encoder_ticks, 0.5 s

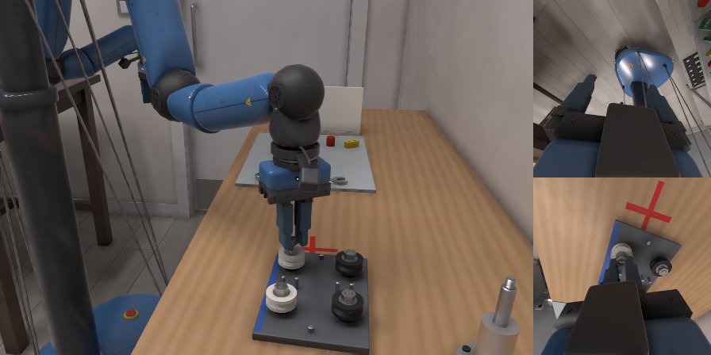R joints 84 14 93 0 -107 -158, 123 -654 71, 0 0 -100, 96 -28 0, 16. L joints 10 -24 134 0 -111 -10, 276 250 87, 0 0 -100, 0 -100 0, 94. Torso joints 777. Base. Camera -268 -1132 427, 54 75 -38, 81 -58 0
3009,2211,3101,2048,834,248,16,2161,1780,3574,2048,790,1935,94,777,0,0,2048

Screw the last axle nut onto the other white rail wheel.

3009,2208,3090,2048,847,248,0,2161,1780,3574,2048,790,1935,94,777,0,0,2048
